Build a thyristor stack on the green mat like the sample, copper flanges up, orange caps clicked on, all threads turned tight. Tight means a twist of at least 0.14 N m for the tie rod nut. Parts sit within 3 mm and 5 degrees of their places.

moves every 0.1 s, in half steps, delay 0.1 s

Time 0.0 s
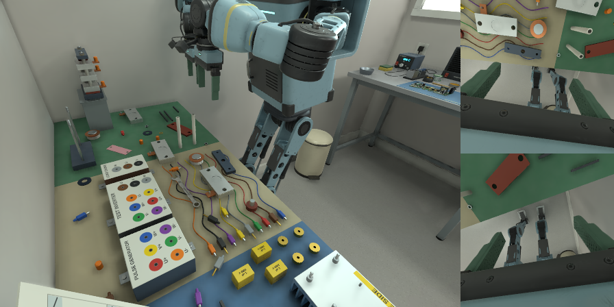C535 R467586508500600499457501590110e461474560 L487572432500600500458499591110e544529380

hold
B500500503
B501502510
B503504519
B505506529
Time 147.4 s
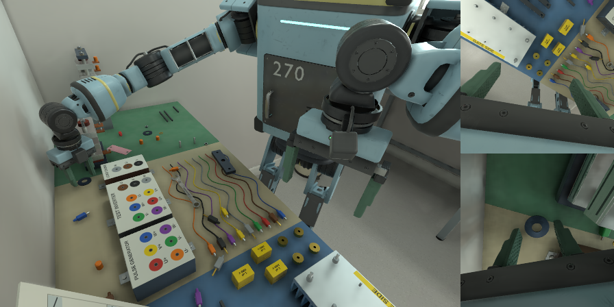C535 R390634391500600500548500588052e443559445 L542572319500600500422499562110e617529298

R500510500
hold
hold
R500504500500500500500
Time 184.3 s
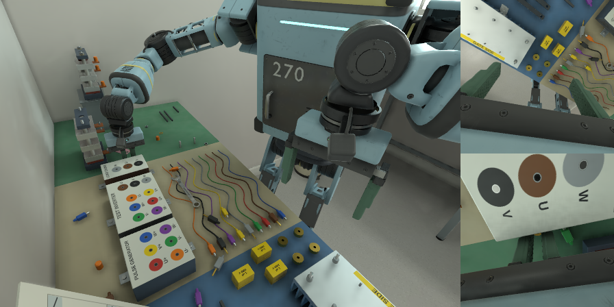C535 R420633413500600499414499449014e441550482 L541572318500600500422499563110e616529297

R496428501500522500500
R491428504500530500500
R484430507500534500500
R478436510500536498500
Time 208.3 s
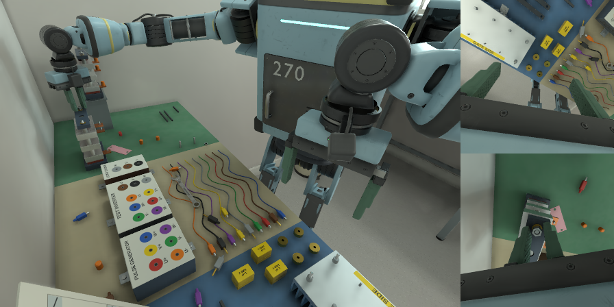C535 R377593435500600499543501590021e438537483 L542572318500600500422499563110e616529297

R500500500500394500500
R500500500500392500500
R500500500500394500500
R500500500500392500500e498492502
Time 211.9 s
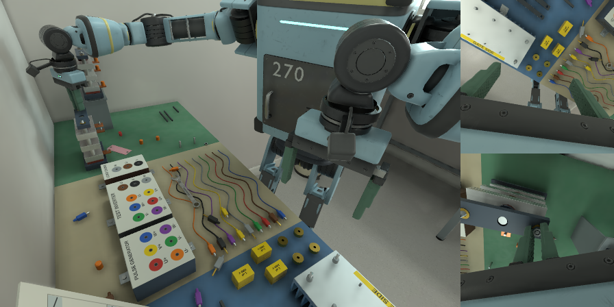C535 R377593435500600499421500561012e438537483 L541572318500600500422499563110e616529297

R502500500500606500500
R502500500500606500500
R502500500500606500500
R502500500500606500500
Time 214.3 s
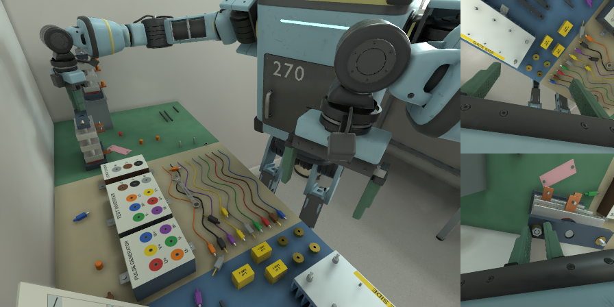C535 R377593436499600499586500449021e438539483 L542572318500600500422499563110e616529297

R500500500500398500500
R500500500500394500500
R500498500500394500500
R500500500500392500500
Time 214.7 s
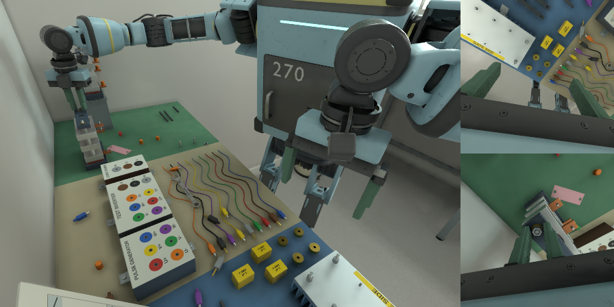C535 R377593435499600499598501522021e438538483 L542572318499600500422499563110e616529297

R500500500500392500500
R500500500500394500500
R500500500500396500500
R500500500500394500500e500492500
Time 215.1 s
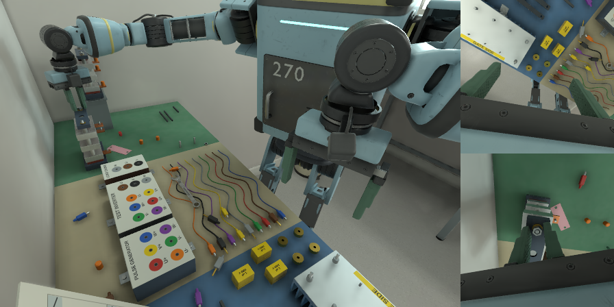C535 R377593435499600499551501586021e438538483 L542572318500600500422499563110e616529297

R500500500500394500500
R500498502500394500500
R502502500502394500500
R500500500500392500500
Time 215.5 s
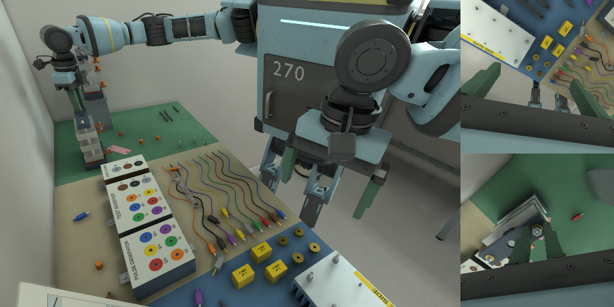C535 R377593436500600499474501597021e438537483 L542572318500600500422499563110e616529297

R500500500500394500500
R500500500500394500500
R500500500500392500500
R500500500500394500500
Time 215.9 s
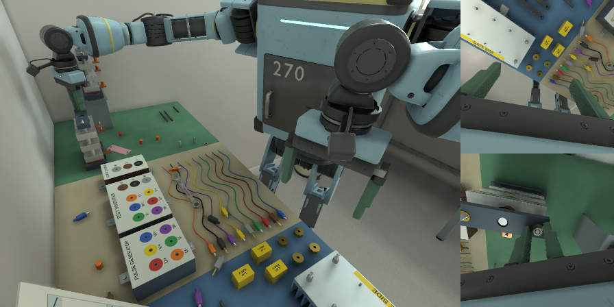C535 R377593436500600499412500547021e438537483 L542572318500600500422499563110e616529297

R500500500500394500500e498492502
R498500500500394500500
R500500500500394500500
R500498500500394500500
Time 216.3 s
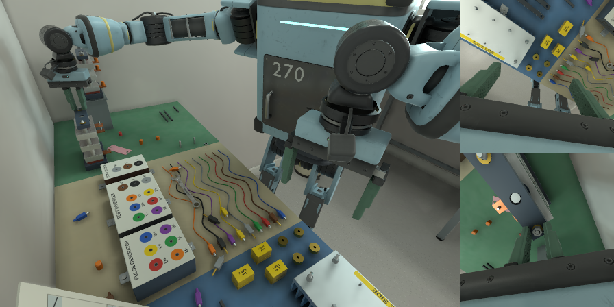C535 R377593436500600499405499470021e438536483 L542572318500600500422499563110e616529297

R500500500500394500500
R500502500500394500500
R500502500500394500500
R500500500500400500500
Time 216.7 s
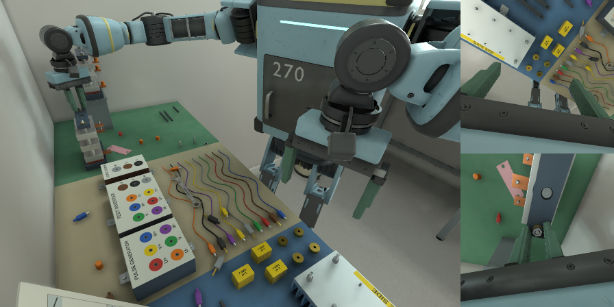C535 R377593436499600499456499410021e438536483 L542572318499600500422499563110e616529297

R500498500500438500500
R500500500500478500500
R500500500
R500500500500500500479
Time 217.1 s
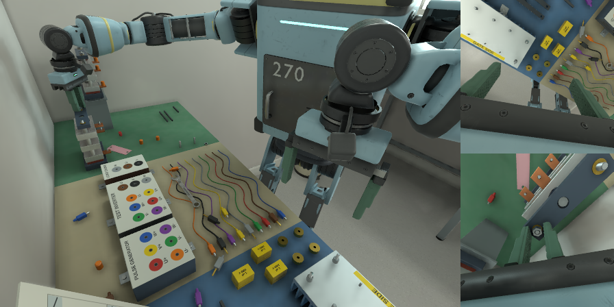C535 R377593436499600499492499400021e438536483 L542572318500600500422499563110e616529297

hold
hold
hold
R500500500500508500500
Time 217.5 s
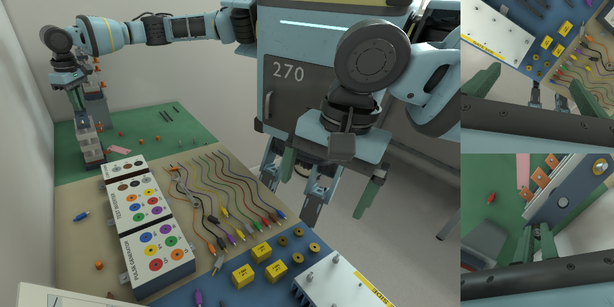C535 R377593436500600499492499400012e438536483 L542572318500600500422499563110e616529297

R500500500500546502500e500494502
R500500500500586502500
R500500500500602500500
R500500500500606500500
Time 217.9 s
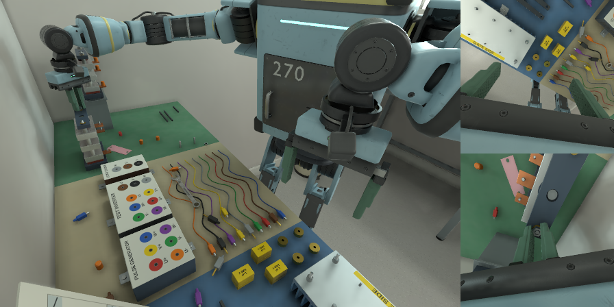C535 R377593436499600499451499413012e438536484 L542572318499600500422499563110e616529297

R500500500500606500500
R500500500500606500500
R500500500500606500500
R500500500500606500500e500494502
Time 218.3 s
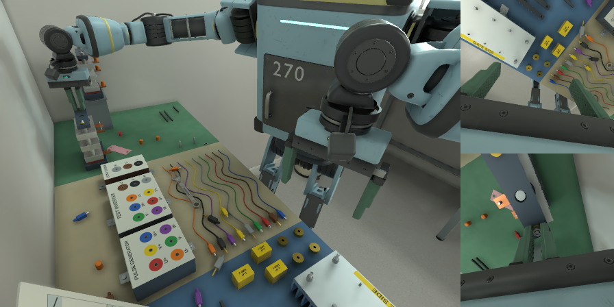C535 R377593435499600499403499475012e438537483 L542572318500600500422499563110e616529297

R500500500500606500500
R500500500500606500500
R502498500500608500500
R502498500500606500500
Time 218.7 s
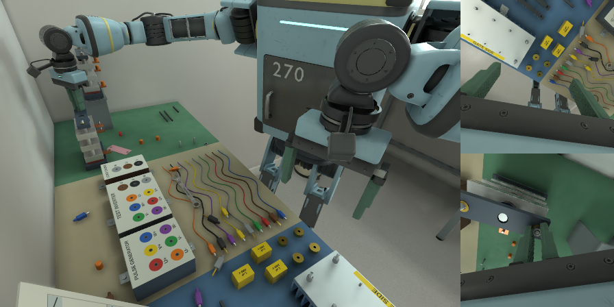C535 R377593435500600499415500552012e438536483 L542572318499600500422499563110e616529297

R502498500500606500500
R502498500500606500500
R502498500500608500500
R502498500500606500500
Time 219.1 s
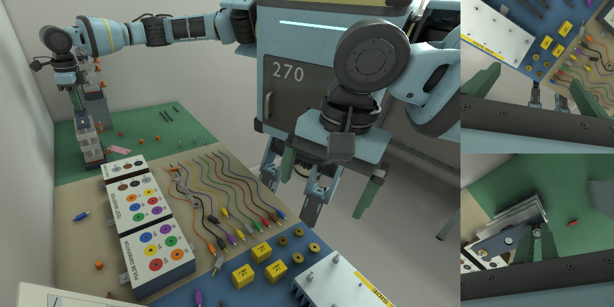C535 R377593436500600499478501598012e438537483 L541572318500600500422499563110e616529297

R502498500500608500500e500496502
R502498500500606500500
R502498500500606500500
R502498500500606500500
